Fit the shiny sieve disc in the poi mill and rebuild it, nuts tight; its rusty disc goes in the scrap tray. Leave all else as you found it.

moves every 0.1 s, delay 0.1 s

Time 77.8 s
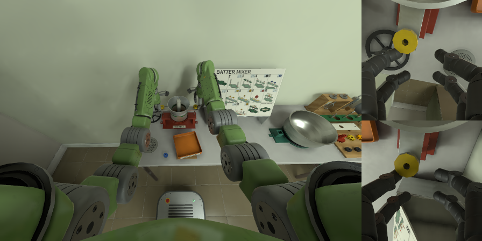C555 R530654397500600500477500597037t518472647i518525647m482525647r482475647e539603321 L458655386500600500523500403037t518525646i518472647m482475646r482525647e453612311 E500555

R493500468t500507498 L509499531i500506498
R488499483t500500499 L514498514501500500500i500501500
R482501488t500497501i500492499 L519498507i500497501
R484501488t500497501i500488498 L522499507t502487498
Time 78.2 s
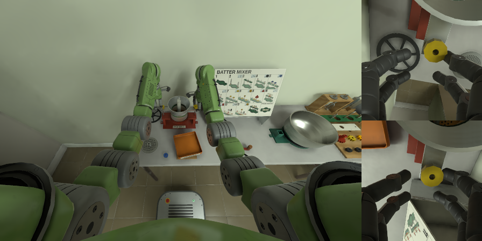C555 R526654388500600501478499598041t518477646i518533648m482525647r482475647e538611314 L461655395499600499521499402044t515537648i518477646m482475646r482525647e456605320 E500555

R495501508t500498501i500487498 L520499492t504484498
R500502532i500487497 L514499470t504480497
R508500530i500491498 L497499469t503487497
R511497512i500501500 L485499482t501500500
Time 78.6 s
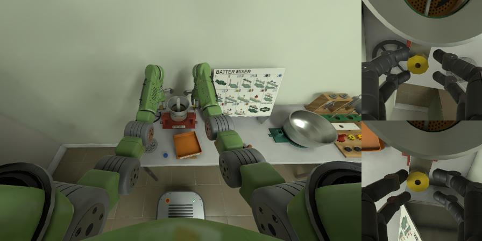C555 R525655396499600498478502597039t519465648i518520645m482525646r482475647e535603320 L463654385500600501522501402035t519518645i518468648m482475646r482525647e454612311 E500555

R514497506t499510498i500504501 L479500488t500505501i500505499
R514497508t499512498i500505501 L476500489i500511498
R506497490t499512498 L479501506t499504501i500517497
R494497464t500504499 L489501528i500522496
